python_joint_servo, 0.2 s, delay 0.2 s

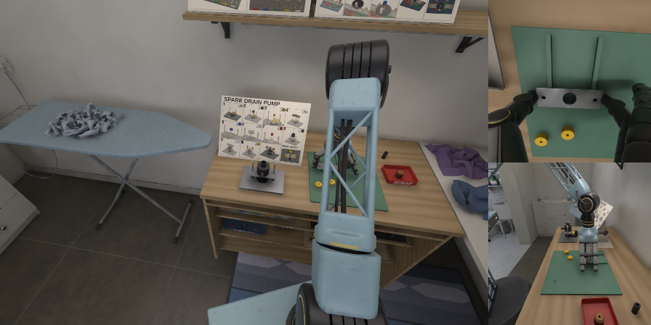R joints 21 49 -17 91 19 43 66, 671 -401 831, -1 0 -100, -39 -92 1, 114, tips 0 -70 176, 30 114 165, 0 68 179, -30 114 166. Torso joints 485. Camera 19 183 1638, 68 -17 -71, -24 -97 0
arm.servo_j([0.374, 0.856, -0.299, 1.597, 0.325, 0.743, 1.155])
arm.gripper.move(0.114)
arm.move_thumb(0.000, -0.070, 0.176)
arm.move_index(0.030, 0.114, 0.165)
arm.move_middle(0.000, 0.068, 0.179)
arm.move_ring(-0.030, 0.114, 0.166)
torso.move(0.485)

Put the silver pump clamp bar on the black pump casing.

arm.servo_j([0.371, 0.831, -0.304, 1.596, 0.320, 0.771, 1.157])
arm.gripper.move(0.099)
arm.move_thumb(0.000, -0.055, 0.177)
arm.move_index(0.030, 0.103, 0.173)
arm.move_middle(0.000, 0.043, 0.179)
arm.move_ring(-0.030, 0.105, 0.172)
